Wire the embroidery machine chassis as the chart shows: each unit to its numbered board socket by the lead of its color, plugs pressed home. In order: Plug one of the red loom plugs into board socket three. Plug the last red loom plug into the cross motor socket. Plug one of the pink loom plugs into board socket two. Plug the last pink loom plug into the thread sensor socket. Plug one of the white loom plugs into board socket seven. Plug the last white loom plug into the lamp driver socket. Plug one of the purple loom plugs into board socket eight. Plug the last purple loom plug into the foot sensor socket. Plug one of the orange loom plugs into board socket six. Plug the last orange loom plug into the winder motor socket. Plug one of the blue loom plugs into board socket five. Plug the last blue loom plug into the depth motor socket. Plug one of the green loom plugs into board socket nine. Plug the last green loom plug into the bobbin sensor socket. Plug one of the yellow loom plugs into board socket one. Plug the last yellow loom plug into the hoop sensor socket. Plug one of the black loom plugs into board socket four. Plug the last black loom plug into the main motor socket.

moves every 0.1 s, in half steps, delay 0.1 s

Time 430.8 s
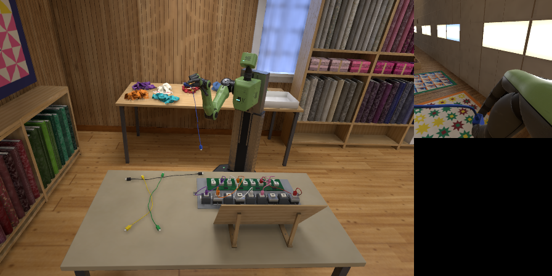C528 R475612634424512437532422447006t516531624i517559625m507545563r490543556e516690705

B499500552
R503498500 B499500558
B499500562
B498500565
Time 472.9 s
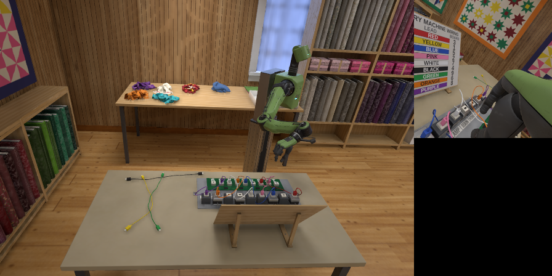C528 R608679536472594480415467459015t515526624i515568625m506544574r490540566e601660615

R501458501e500458500
R501456501e500458500
R500458500e500460500
R500462500e500462500
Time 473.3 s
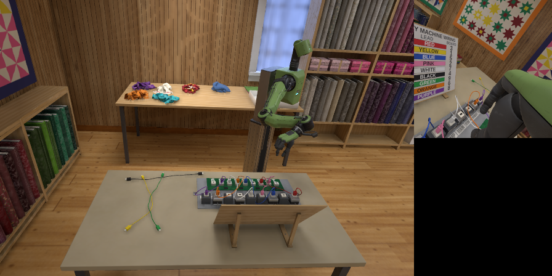C528 R608670536472594480415467459015t515526624i515568625m506544574r490540566e601651615

R500462500e500460500
R500460500e499458501
R501456501e500458500
R501458501e500460500
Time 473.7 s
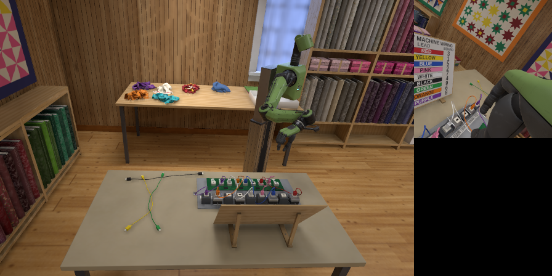C528 R608661536472594480415467459015t515526624i515568625m506544574r490540566e601642615

R500460500e500460500
R500460500e500460500
R500460500e500460500
R500460500e499460501
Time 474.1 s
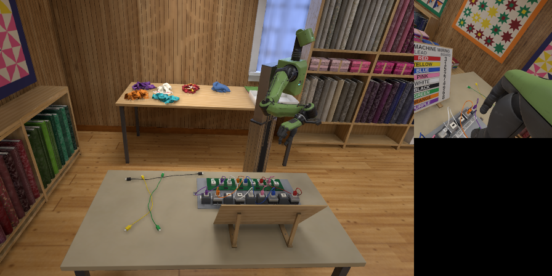C528 R608652536472594480415467459015t515526624i515568625m506544574r490540566e601633615

R501466501e499462501
R501476501e498468504
R500486500e500480503
hold
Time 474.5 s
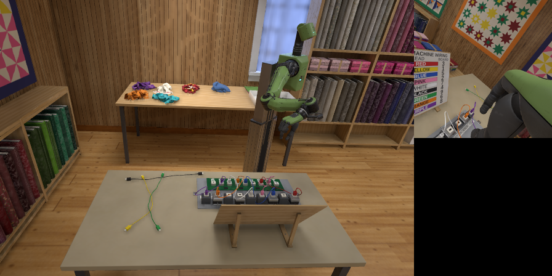C528 R608645536472594480415467459015t515526624i515568625m506544574r490540566e601625615

hold
hold
hold
hold
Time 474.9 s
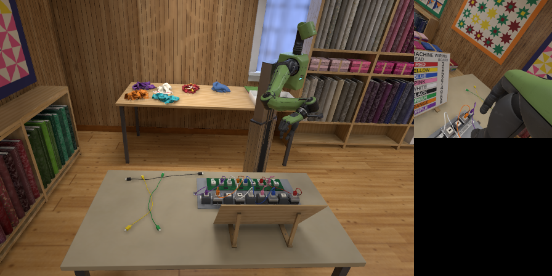C528 R608645536472594480415467459015t515526624i515568625m506544574r490540566e601624615

R501498501 B499500501
B495500503
B489500507
B483500511
B477500516
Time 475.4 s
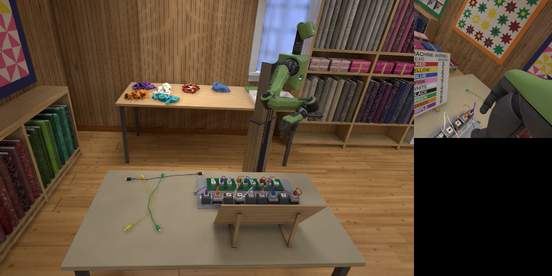C528 R608645537472594480415467458015t515526624i515568625m506544574r490540566e600624617

B470499520
B464499524
R501498501 B459499525
B455499527
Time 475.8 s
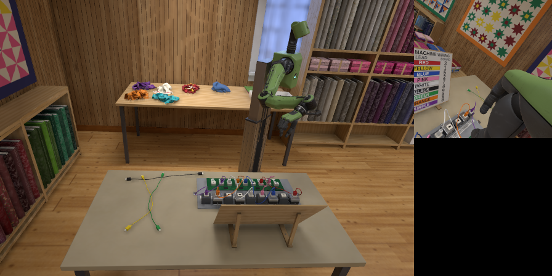C528 R609645544474594479418467453015t515526624i515568625m506544574r490540566e596624624

B450498531
B444498534
B440498534
B437498536
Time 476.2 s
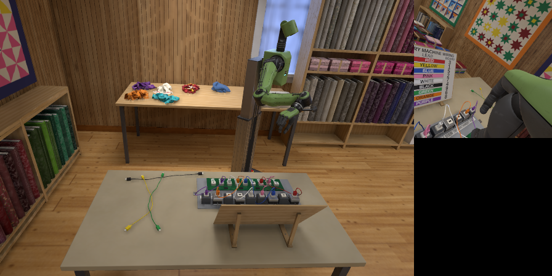C528 R610644554476594477422467446015t515526624i515568625m506544574r490540566e591624632

B435497539
B432497540
B430497540
B428497541
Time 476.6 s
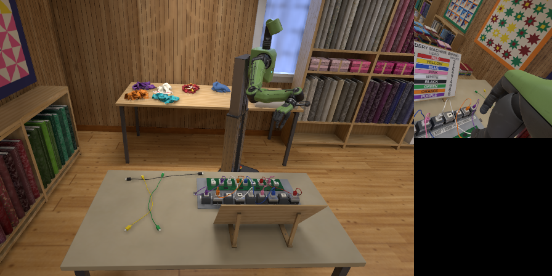C528 R609644568479594474429467438015t515526624i515568625m506544574r490540566e580624643

B427497542
B427497541
B428497542
R503500500500500500500 B428497542
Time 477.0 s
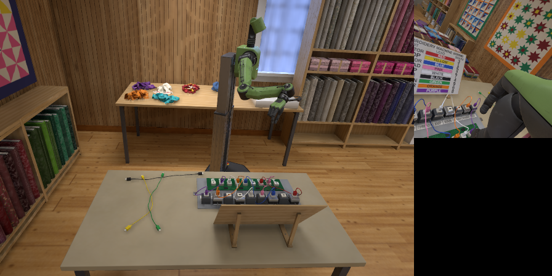C528 R604644584482594471438467429015t515526624i515568625m506544574r490540566e567624654

B430497541
B431497540
R499500499 B434497537
B437498535
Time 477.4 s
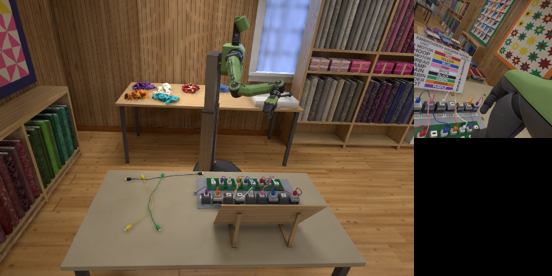C528 R600644599486594469448467422015t515526624i515568625m506544574r490540566e553624664

B442498533
B446498532
B449498530
B454498526
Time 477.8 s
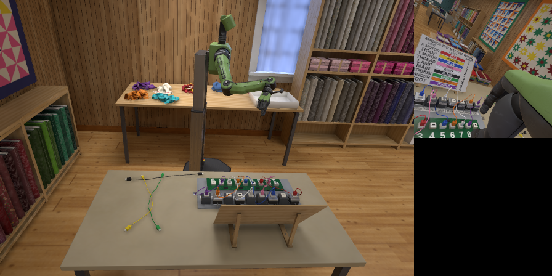C528 R593644610490594468456467417015t515526624i515568625m506544574r490540566e540624670

B459499523
B465499519
B471499517
R504502499 B476499514
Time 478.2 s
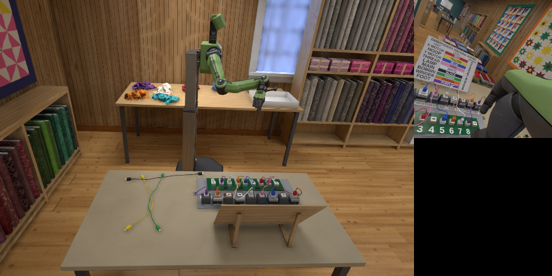C528 R588644618492594467462467414015t515526624i515568625m506544574r490540566e531624674

B483499509
B489499505
hold
B499499497
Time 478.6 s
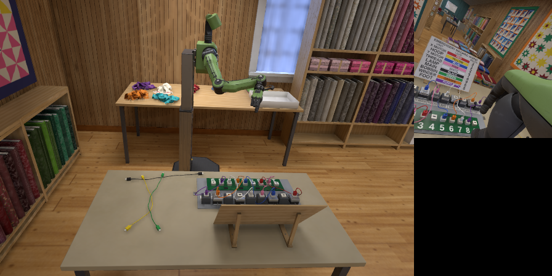C528 R585644621493594467465467412015t515526624i515568625m506544574r490540566e526624675

B501499489
B500499479
R496500498 B500499469
B499499459
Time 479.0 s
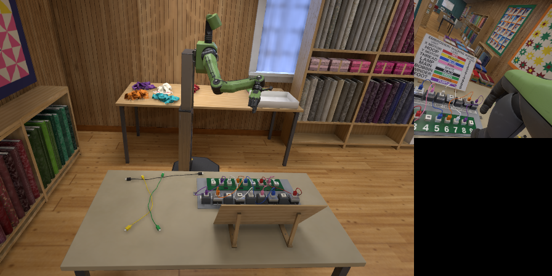C528 R580644618492594467462467414015t515526624i515568625m506544574r490540566e522624674

R496498498 B499499449
R499498499500500500500 B499499442
B499499435
B499499430
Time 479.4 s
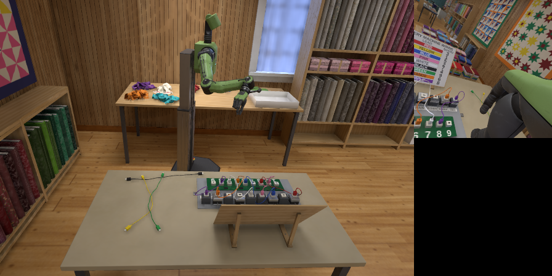C528 R552644606487594469450466420015t515526624i515568625m506544574r490540566e504624670

R499500501 B499499425
B498499423
B498499420
B498499419
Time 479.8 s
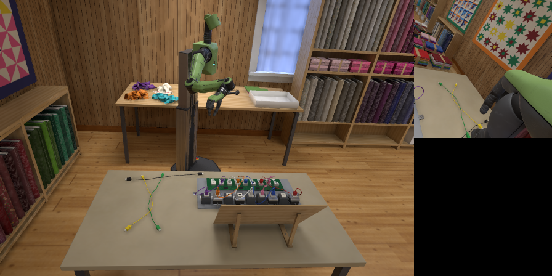C528 R509644596480594472433466433015t515526624i515568625m506544574r490540566e476624670

B498499420
B498499422
B498499425
B498499430
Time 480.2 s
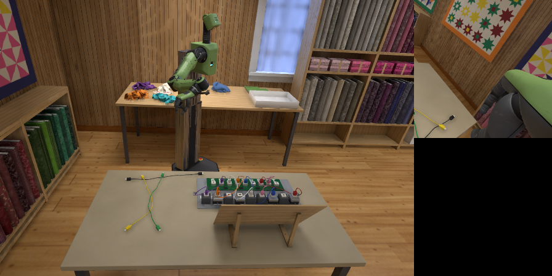C528 R460644597474594478419466451015t515526624i515568625m506544574r490540566e447624676

B498499436
B498499443
B498499450
B498499458
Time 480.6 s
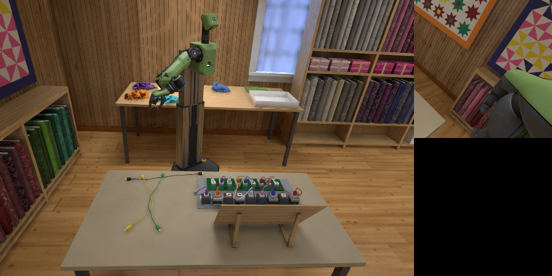C528 R422644607470594484411467468015t515526624i515568625m506544574r490540566e424624687

B499499468
R504498502 B499499478
B499499489
R504500499 B500499496
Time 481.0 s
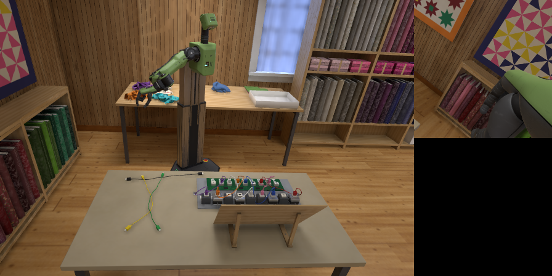C528 R403644615469594487408467478015t515526624i515568625m506544574r490540566e414624694

R503500500 B505499498
B512499498
B519499500
B525499503
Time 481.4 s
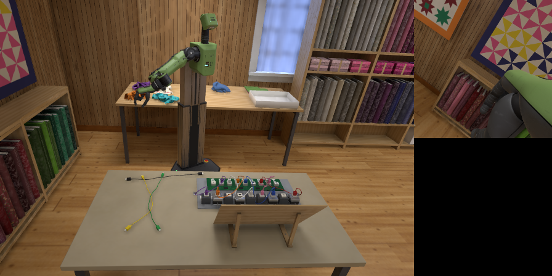C528 R400644616469594487408467480015t515526624i515568625m506544574r490540566e412624694

B531499504
B537500504
B542500503
B548501500
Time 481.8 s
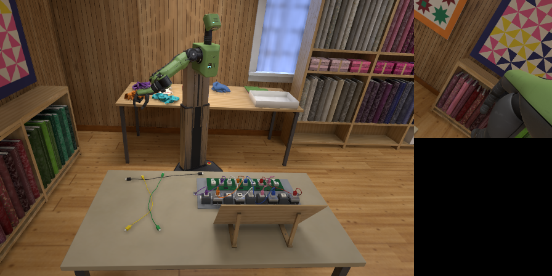C528 R402644607468594488407467483015t515526624i515568625m506544574r490540566e417624685

B553501498
B558501495
B561501492
B564501490
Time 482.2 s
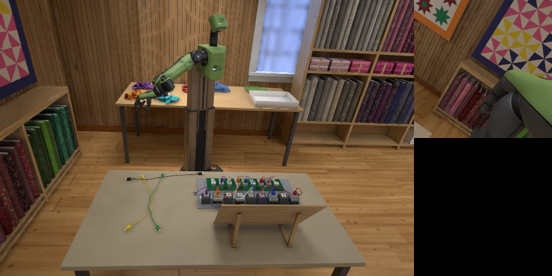C528 R410644588468594489407467486015t515526624i515568625m506544574r490540566e428624663

B567501487
B569501485
B570501484
B572501482
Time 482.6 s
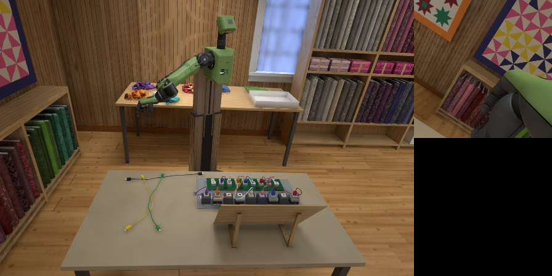C528 R416644569467594491406467490015t515526624i515568625m506544574r490540566e436624647

B573501480
R500500500 B572500479
B571500478
B569500480
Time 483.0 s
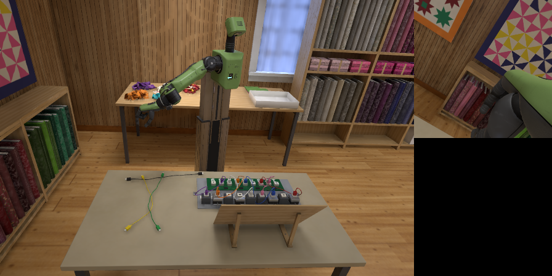C528 R421644546467594493406466495015t515526624i515568625m506544574r490540566e445624623

B567500480
B564500480
B562500482
B558500483
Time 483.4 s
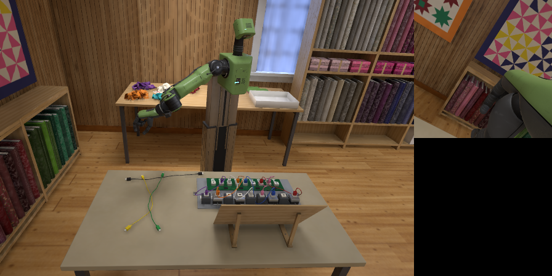C528 R424644526466594494406466500015t515526624i515568625m506544574r490540566e452624601

R500500500 B553500484
B548500485
R500498503 B543500487
B538500489
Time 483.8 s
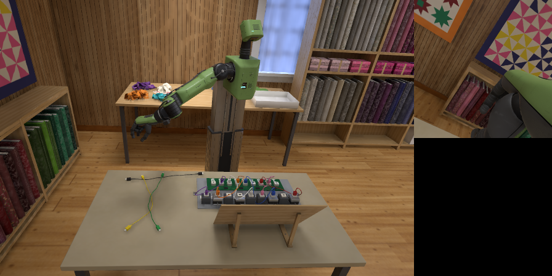C528 R426644507466594496406466505015t515526624i515568625m506544574r490540566e458624579

B532500490
B525500492
B519500494
B513500496
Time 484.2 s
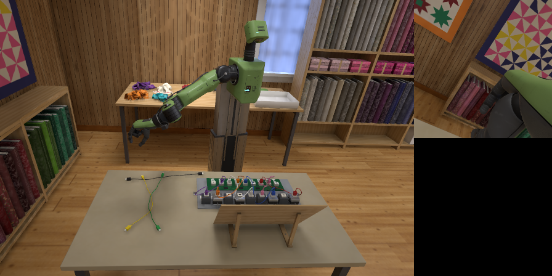C528 R426644499466594497406467507015t515526624i515568625m506544574r490540566e460624572

hold
hold
hold
hold
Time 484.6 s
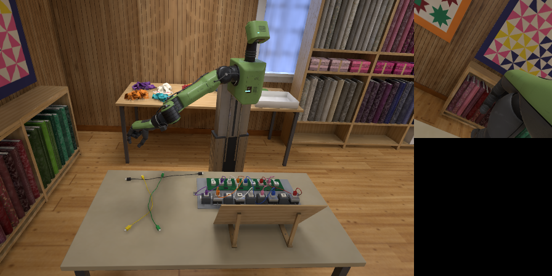C528 R425644497466594497406467508015t515526624i515568625m506544574r490540566e460624570

hold
hold
hold
hold
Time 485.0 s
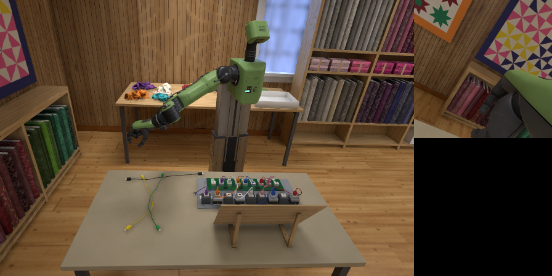C528 R426644497466594497406467507015t515526624i515568625m506544574r490540566e460624569

hold
R505528514514496500500
R510562531530490499500
R513586548544488497500
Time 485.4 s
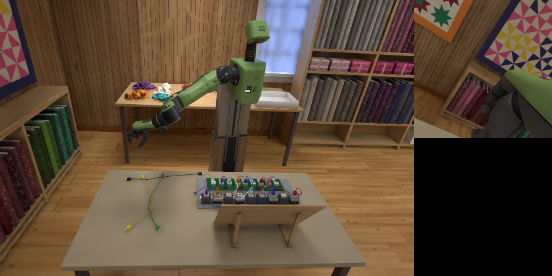C528 R426646498466594500406466505015t515526624i515568625m506544574r490540566e460625570

R509598563551488496500
R503604574555490492500
R495604582557496488500
R488600583556508483500
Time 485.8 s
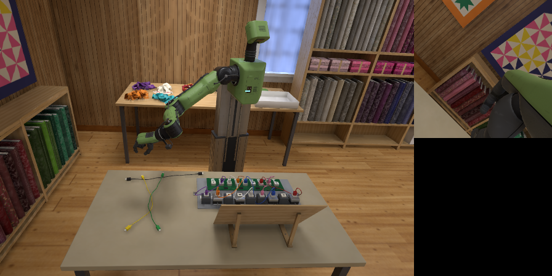C528 R428667513468589532405472485015t515526624i515568625m506544574r490540566e461633576

R483596584552516479500
R488588580547524475500
R498580579545528472500
R513574578541530470500
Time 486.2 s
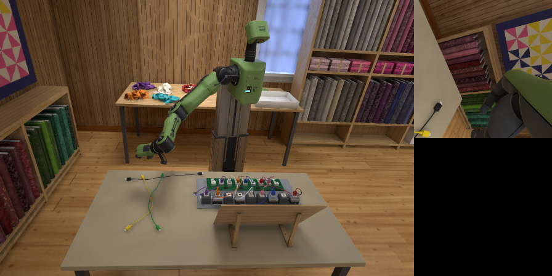C528 R426690535491571570400497491015t515526624i515568625m506544574r490540566e469641574

R529570577538530467500
R551568578536532469500
R566568578530530477500
R560568561514526503500
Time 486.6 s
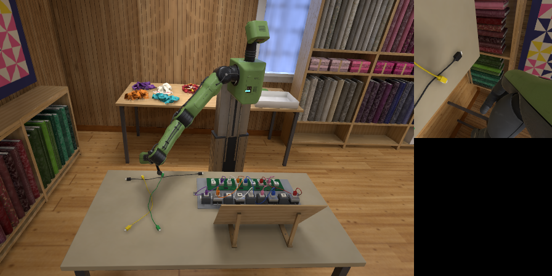C528 R433703551520549585402517513015t515526624i515568625m506544574r490540566e476643568

R543562539498518530500
R523550522488512536500
R510534510486506532500
R503516503491502520500
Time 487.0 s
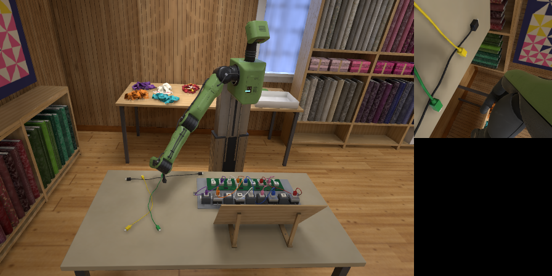C528 R443716560527550582404505528015t515526624i515568625m506544574r490540566e482649569

hold
hold
hold
R500522497490486504500
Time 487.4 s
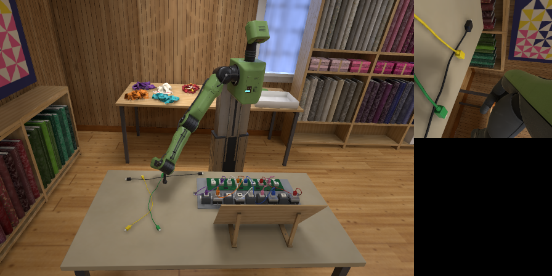C528 R444719561523556580404497529015t515526624i515568625m506544574r490540566e482651572

R501544499481474507500
R504556504479476504500
R506558503480482499500
R504552502486490497500
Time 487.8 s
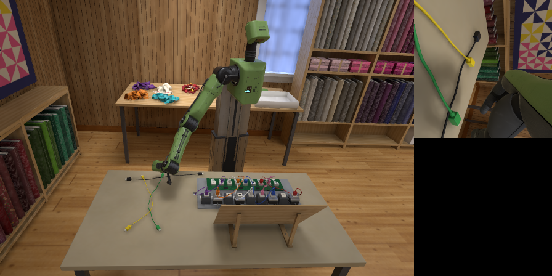C528 R443727561511565576401497516015t515526624i515568625m506544574r490540566e482655580

R501540499490496495500t500504500i499496500
R500522497t500505500i500496500
R501508499497500500500t500505500i500495500
Rt500504500i500495500
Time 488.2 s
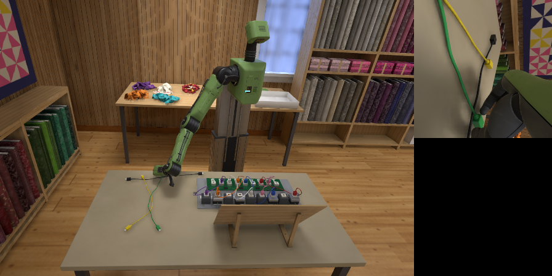C528 R444735561509570571401501511011t515529624i515566625m506544574r490540566e484657581

Rt500504500i500495500
Rt500504500i500495500
Rt500504500i501495500
Rt500501500i500498500
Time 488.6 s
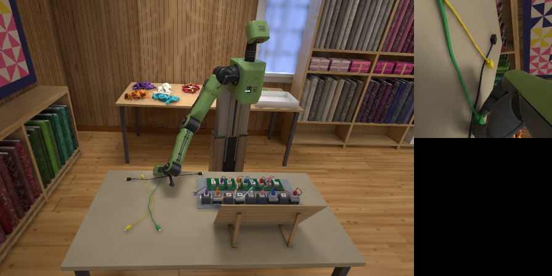C528 R444736561509571570401501512004t515533625i515560626m506544575r490540566e484657581

Rt501506498i501494498m500500499r500500499
Rt501511496i502489496m500500497r500500497
Rt501513495i502487495
Rm500500497r500500497
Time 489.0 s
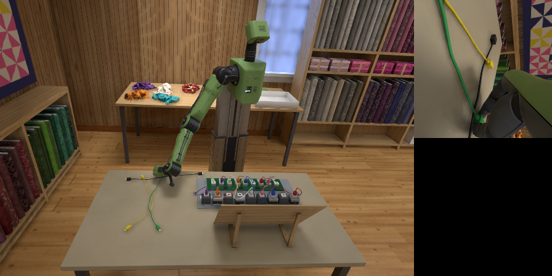C528 R444736560509571570401501512002t515534624i516559626m506544573r490540565e484657581

Rt501513496i502487495m500500497r500500497
Rm500500497
Rm500500497r500500497
R500494500503502500500
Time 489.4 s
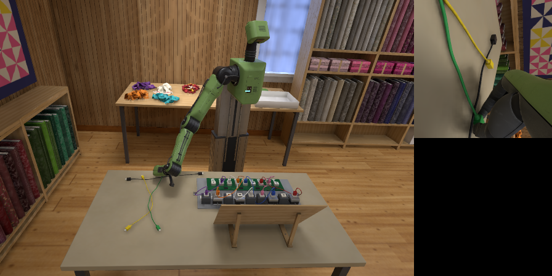C528 R444736560509570570401501512002t515534624i516558625m506544570r490540561e484657581

R494468497511506498500t502514496i502488496m500500497r500501497
R486440488520510495500
R471420467514510495500
R458408446503504497500i502487495m500500497r500501499
